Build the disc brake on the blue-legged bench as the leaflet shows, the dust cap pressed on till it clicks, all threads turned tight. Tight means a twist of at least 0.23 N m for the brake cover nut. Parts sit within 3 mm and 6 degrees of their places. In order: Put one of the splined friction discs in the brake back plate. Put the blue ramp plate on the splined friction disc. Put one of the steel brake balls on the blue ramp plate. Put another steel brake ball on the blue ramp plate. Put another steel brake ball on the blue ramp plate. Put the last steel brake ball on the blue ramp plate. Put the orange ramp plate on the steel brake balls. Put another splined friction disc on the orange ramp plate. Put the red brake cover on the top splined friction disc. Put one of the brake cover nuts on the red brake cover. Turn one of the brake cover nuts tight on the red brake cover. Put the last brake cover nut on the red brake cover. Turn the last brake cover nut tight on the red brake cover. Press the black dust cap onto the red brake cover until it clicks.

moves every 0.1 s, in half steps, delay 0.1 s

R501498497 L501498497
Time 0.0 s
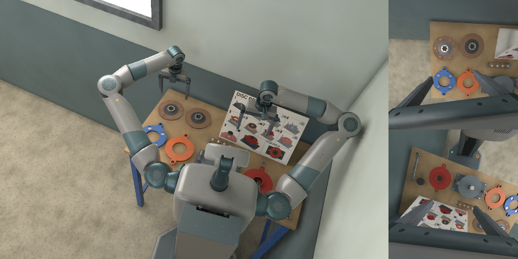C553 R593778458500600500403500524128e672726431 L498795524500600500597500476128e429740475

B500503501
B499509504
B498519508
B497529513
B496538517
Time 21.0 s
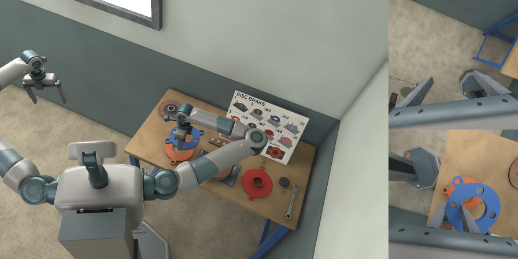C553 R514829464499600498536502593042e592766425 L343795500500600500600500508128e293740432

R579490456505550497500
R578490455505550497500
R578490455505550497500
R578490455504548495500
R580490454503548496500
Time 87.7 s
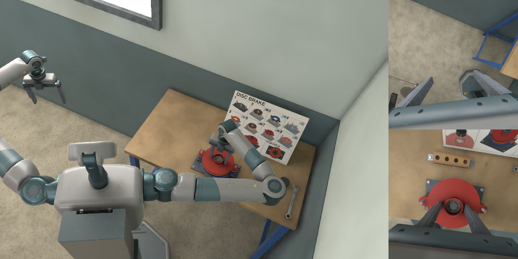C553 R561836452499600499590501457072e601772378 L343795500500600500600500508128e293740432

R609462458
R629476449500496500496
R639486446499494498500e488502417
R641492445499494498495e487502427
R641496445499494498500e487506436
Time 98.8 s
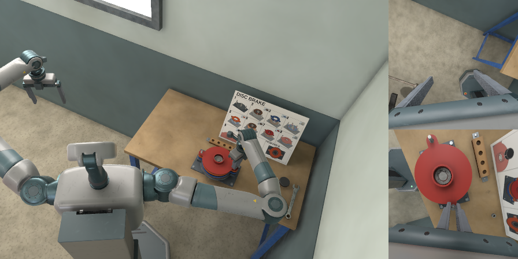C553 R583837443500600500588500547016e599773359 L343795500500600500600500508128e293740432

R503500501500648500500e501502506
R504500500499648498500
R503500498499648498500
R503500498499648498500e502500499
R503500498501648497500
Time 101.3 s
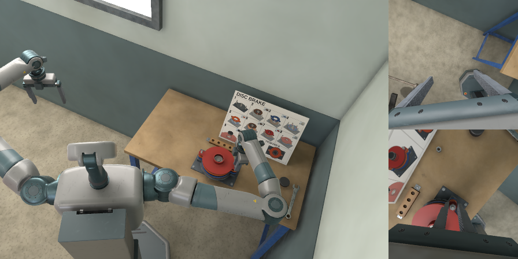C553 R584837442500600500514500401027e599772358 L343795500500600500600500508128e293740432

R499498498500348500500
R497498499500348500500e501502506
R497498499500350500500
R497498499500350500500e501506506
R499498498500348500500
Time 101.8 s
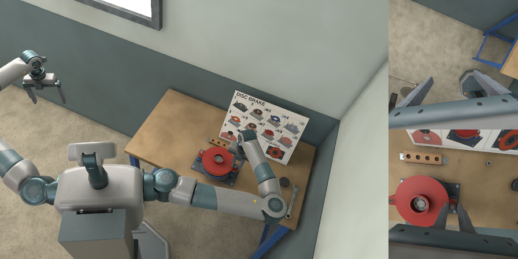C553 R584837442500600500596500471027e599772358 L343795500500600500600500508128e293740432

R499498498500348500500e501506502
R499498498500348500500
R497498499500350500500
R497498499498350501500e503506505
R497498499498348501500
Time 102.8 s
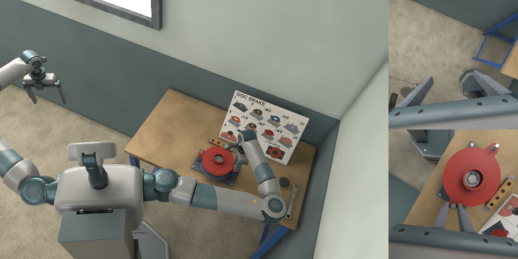C553 R583837442500600500489500599027e599773358 L343795500500600500600500508128e293740432

R497498499500348500500e502506503
R499498498500374500500
R499498498500418500500
R499498498500460500481
R499498498500484500500
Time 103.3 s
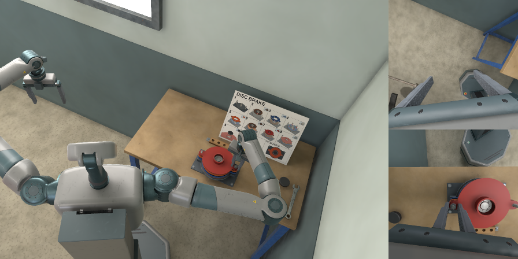C553 R583837442500600500413500549026e599774358 L343795500500600500600500508128e293740432

R499498498
hold
hold
hold
R499498498500546500500
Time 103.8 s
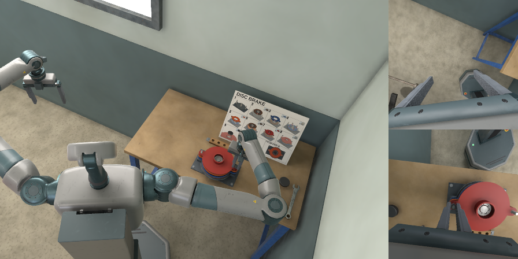C553 R583837442500600500411500545016e599774359 L343795500500600500600500508128e293740432

R499498498500594500500e501500502
R499498498500630500500
R499498498500644500500e501502506
R499498498500648500500
R499498498499650498500e502500503
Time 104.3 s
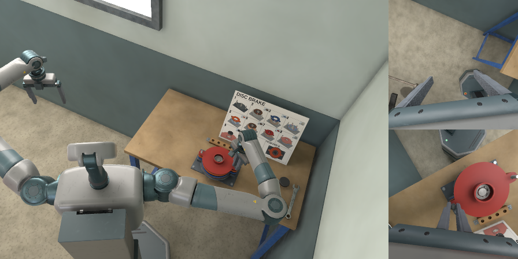C553 R583837442500600500459500591016e599773358 L343795500500600500600500508128e293740432

R497498499499652498500
R497498499499652498500e502500508
R497498499500652500500
R497498499502652499500e500500504
R497498499502652499500
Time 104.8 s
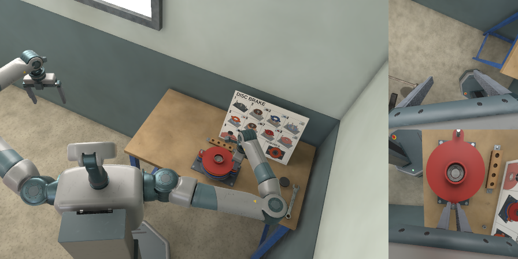C553 R583837442500600500566500575016e599773359 L343795500500600500600500508128e293740432

R498498501502652499500e501504506
R498498501502652499500
R498498501502650499500
R498498501501650497500e501496506
R498498501499652498500
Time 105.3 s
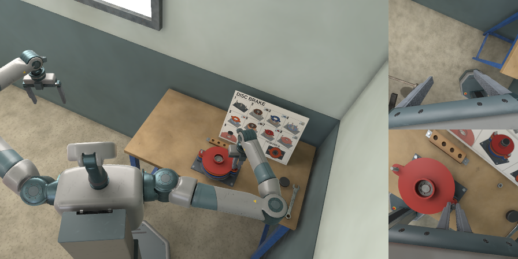C553 R583837442500600500598500481016e599772359 L343795500500600500600500508128e293740432

R499498503499652498500e502500508
R501498502501652497500
R501498502501652497500e501504506
R501498502501652497500
R501498502501652497500
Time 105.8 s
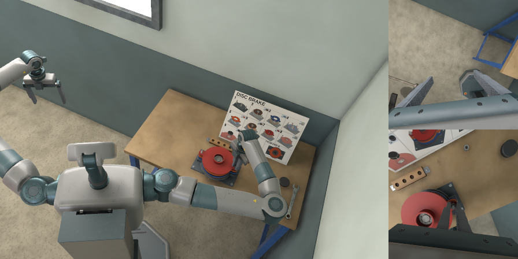C553 R583837442499600499542500409016e599772359 L343795500500600500600500508128e293740433

R500498500499652498500e501498506
R502498499499652498500
R502498499499652498500e501504506
R502498499499648498500
R502498499499614498500
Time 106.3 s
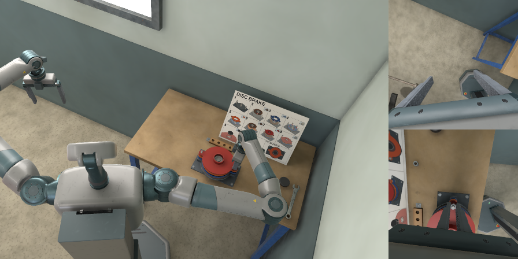C553 R583837442499600500443500418016e599772358 L343795500500600500600500508128e293740432

R502498499499568498511
hold
R499498498500508500500
R498498497500466500500
R498498497500420500500e501504502
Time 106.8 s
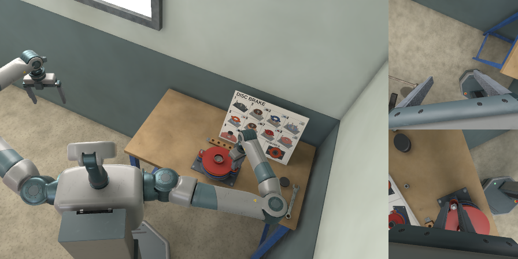C553 R583838443500600500416500445027e599772359 L343795500500600500600500508128e293740432

R498498497500380500500
R499498498500360500500
R499498498500352500500e501502506
R499498498500350500500
R499496498500348500500e502508503
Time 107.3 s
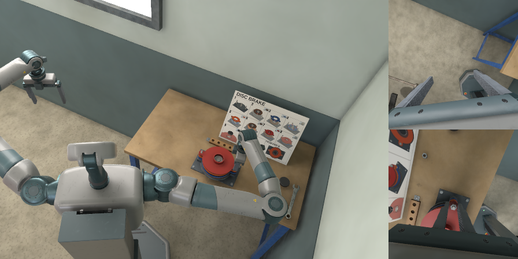C553 R583838442500600500484500401027e599772359 L343795500500600500600500508128e293740432

R499496498500348500500
R499498498500348500500
R498498497500350500500e501502502
R498498497500350500500
R498498497500350500500e501506502
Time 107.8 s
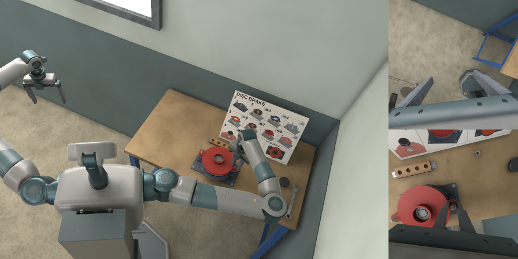C553 R583837442500600499583499444027e599772359 L343795500500600500600500508128e293740432

R499498498501348502500
R499498498501348502500
R499498498501348502500e500504504
R499498498500348500500
R499498498500348500500
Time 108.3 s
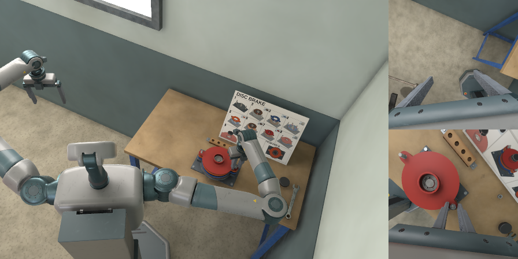C553 R583838442500600500590500543027e599773359 L343795500500600500600500508128e293740432

R499498498500350500500e501504506
R499498498500350500500
R499496498500350500500
R499496498500348500500e502504499
R499498498500348500500
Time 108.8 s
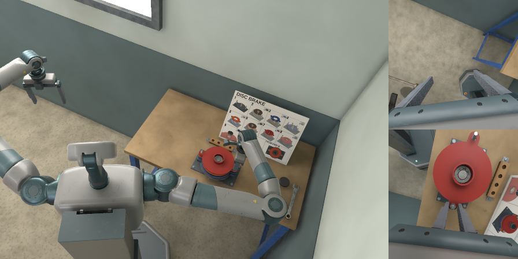C553 R583837442500600500509500600027e599773358 L343795500500600500600500508128e293740432

R497498499500348500500e501506506
R499498498500348500500
R499498498500350500500e501504506
R498498497500378500500
R498498497500422500481
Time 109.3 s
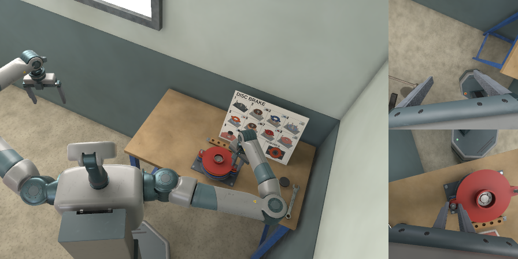C553 R583838442500600500420500560027e599773358 L343795500500600500600500508128e293740432

hold
hold
hold
hold
hold
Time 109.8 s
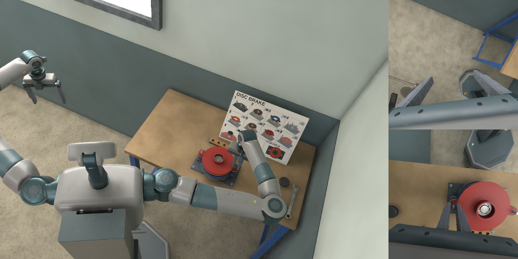C553 R583838442500600500411500546016e599773358 L343795500500600500600500508128e293740432

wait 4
R501498497500546500500
R501498497500592500500e501502506
R501498497500630500500
R499498498500644500500
R499498498500648500500e501498506
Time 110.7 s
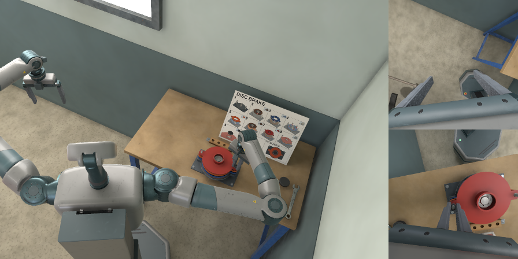C553 R583838442500600500443500582016e599773358 L343795500500600500600500508128e293740432

R499498498500650500500
R499498498500650500500e501502506
R499498498500652500500
R499498498499652498500e502504508
R500498500499652498500
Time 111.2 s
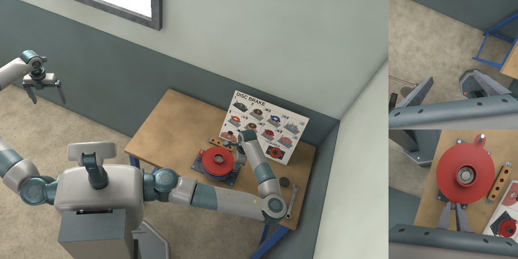C553 R583838442500600500541500591016e599773358 L343795500500600500600500508128e293740432

R500498500499650498500
R500498500500650500500e501498506
R500498500500652500500
R500498500502652499500e500502504
R501498502501652497500
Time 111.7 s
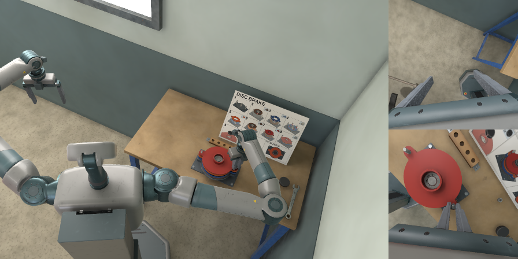C553 R583838442500600500599500511016e599773359 L343795500500600500600500508128e293740432

R501498502499650498500
R501498502499650498500e502500508
R501498502501652497500
R503498501501652497500e501502502
R503498501501652497500
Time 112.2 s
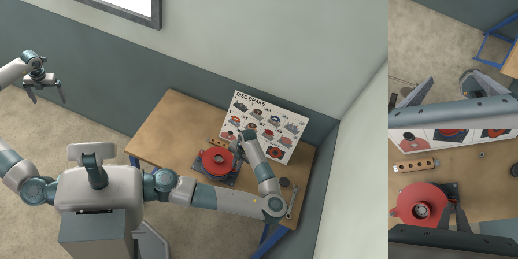C553 R583838442499600499560500420016e599772359 L343795500500600500600500508128e293740432

R503498501501652497500e501502502
R503498501499652498500
R503498501499652498500
R502498499499650498500e501502506
R502498499499648498500
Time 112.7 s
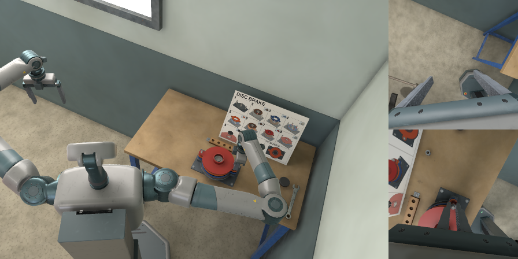C553 R583838442499600500462500408016e599772358 L343795500500600500600500508128e293740432

R502498499499614498500
R502498499499570498511
hold
hold
hold
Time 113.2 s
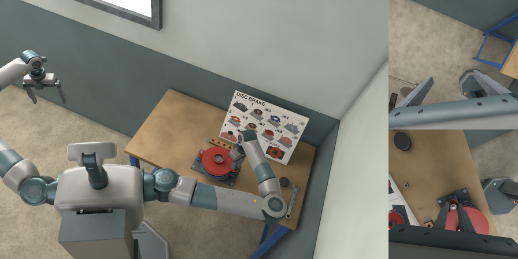C553 R583838442499600500416500445027e599772358 L343795500500600500600500508128e293740432

R498498497500496500500
R498498497500462500500
R498498497500418500500e501502502
R499498498500380500500
R499498498500360500500e502508503
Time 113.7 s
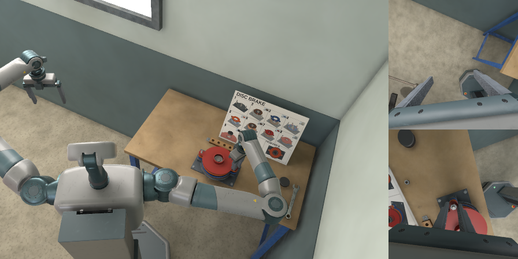C553 R583838442500600500431500427027e599772359 L343795500500600500600500508128e293740432

R499498498500352500500
R499498498500350500500
R499498498500350500500e501500506
R499498498500348500500
R499498498500348500500e502506499
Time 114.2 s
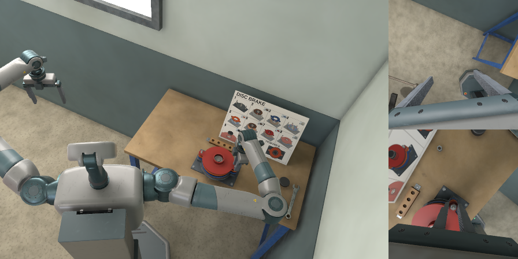C553 R583838442500600499515499401027e599772359 L343795500500600500600500508128e293740432

R498498497500348500500
R498498497501350502500
R499496498501350502500e501506502
R499496498500350500500
R499498498500348500500
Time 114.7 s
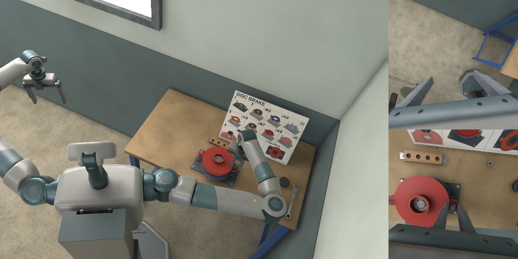C553 R583838442500600500596500472027e599773359 L343795500500600500600500508128e293740432

R499498498500348500500e501500502
R499498498500348500500
R499498498500348500500e501506502
R499498498500348500500
R499498498500350500500
